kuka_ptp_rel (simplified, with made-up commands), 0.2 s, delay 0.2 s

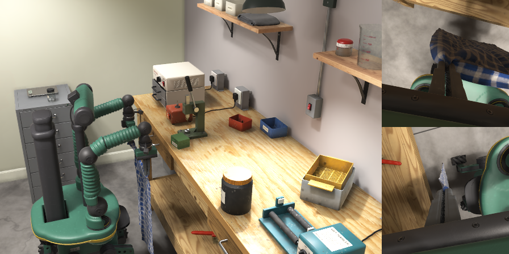R joints -1 -10 -4 86 0 104 87, 334 -213 744, 0 0 -100, -100 0 0, 3. L joints -4 -8 3 82 1 107 7, 337 162 755, -1 -1 -100, 0 -100 1, 5. Torso joints 84. Base. Camera -171 -2192 1964, 32 85 -42, 93 -36 0

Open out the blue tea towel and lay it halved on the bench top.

R: PTP_REL {A1 0.17, A2 -0.07, A3 0.08, A4 0.11, A5 0.01, A6 -0.04, A7 -0.09}
R: GRIP(5.4)
L: PTP_REL {A1 -0.43, A2 0.02, A3 -0.36, A4 -0.13, A5 -0.05, A6 0.11, A7 0.07}
L: GRIP(3.0)
SET_torso({t1 17.9})
